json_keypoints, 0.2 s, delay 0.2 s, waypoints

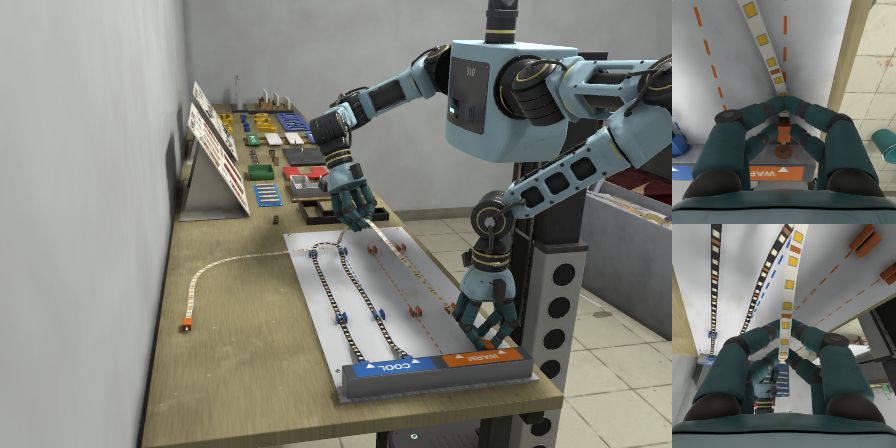R 350 25 106, -25 43 -87, -87 -50 0, 0, tips 18 -3 130, 19 6 131, -19 2 130, -19 -7 130. L 225 392 21, 0 0 -100, -100 0 0, 0, tips 19 6 127, 19 -4 126, -19 -12 130, -19 13 130. Base. Camera 657 1219 542, -20 -92 -33, -98 20 1
{"right": {"points": [379.3, -27.2, 210.4, 358.2, 29.7, 106.5, 340.9, 19.7, 106.4], "thumb": [18.4, -2.9, 129.7], "index": [18.6, 6.0, 130.8], "middle": [-18.6, 2.5, 129.8], "ring": [-18.6, -6.6, 129.6]}, "left": {"points": [224.8, 391.6, 140.7, 215.2, 391.9, 20.7, 235.2, 391.9, 20.7], "thumb": [18.6, 6.3, 126.7], "index": [18.6, -3.8, 126.4], "middle": [-18.6, -12.4, 129.8], "ring": [-18.6, 12.7, 129.9]}, "base": [0.0, 0.0, 0.000]}

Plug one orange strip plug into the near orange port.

{"right": {"points": [378.1, -28.1, 210.4, 357.4, 29.4, 106.6, 340.0, 19.6, 106.6], "thumb": [18.4, 25.5, 110.1], "index": [18.6, -35.5, 94.8], "middle": [-18.6, -36.3, 95.4], "ring": [-18.6, 31.8, 96.9]}, "left": {"points": [225.3, 413.8, 140.7, 215.7, 414.2, 20.7, 235.7, 414.2, 20.7], "thumb": [18.5, -14.2, 113.9], "index": [18.6, 26.4, 102.2], "middle": [-18.6, 27.3, 99.1], "ring": [-18.6, -27.8, 99.0]}, "base": [0.0, 0.2, 0.000]}
